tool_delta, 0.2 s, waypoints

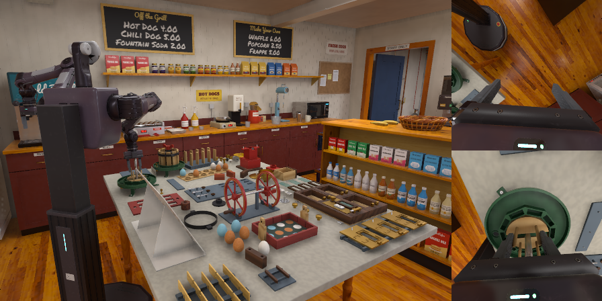R -582 503 1694, 9 98 -17, 87 0 49, 55. L -1154 219 1650, 0 100 0, -96 0 27, 110. Base. Camera 621, 0 22 98, 100 1 0

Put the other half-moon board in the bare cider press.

R501501506500500500490 L500500500 B500500500
